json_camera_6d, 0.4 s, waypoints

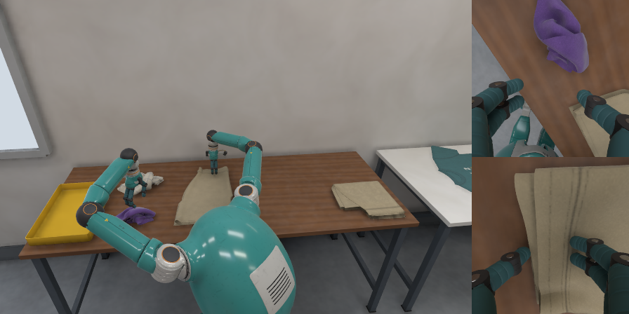R -136 78 1904, 0 86 52, 10 52 -85, 48, tips 0 -33 145, 12 31 146, -12 32 146. L -454 196 1415, -1 85 53, 40 -48 78, 65, tips 0 42 146, 12 -40 147, -12 -40 147. Base. Camera 1877, 0 -85 -52
{"right": {"position": [-0.136, 0.078, 1.904], "rotation": [0.995, -0.048, 0.086, 0.098, 0.515, -0.851], "gripper": 0.048, "thumb": [0.000, -0.033, 0.145], "index": [0.012, 0.031, 0.146], "middle": [-0.012, 0.032, 0.146]}, "left": {"position": [-0.454, 0.196, 1.415], "rotation": [-0.914, -0.220, 0.340, 0.405, -0.479, 0.779], "gripper": 0.065, "thumb": [0.000, 0.042, 0.146], "index": [0.012, -0.040, 0.147], "middle": [-0.012, -0.040, 0.147]}, "base": [0.000, 0.000, 0.000]}

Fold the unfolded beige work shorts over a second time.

{"right": {"position": [-0.136, 0.083, 1.907], "rotation": [0.995, -0.048, 0.086, 0.098, 0.516, -0.851], "gripper": 0.049, "thumb": [0.000, -0.033, 0.145], "index": [0.012, 0.033, 0.147], "middle": [-0.012, 0.032, 0.147]}, "left": {"position": [-0.454, 0.196, 1.415], "rotation": [-0.914, -0.220, 0.340, 0.405, -0.479, 0.779], "gripper": 0.065, "thumb": [0.000, 0.042, 0.146], "index": [0.012, -0.040, 0.147], "middle": [-0.012, -0.041, 0.147]}, "base": [0.000, 0.000, 0.000]}
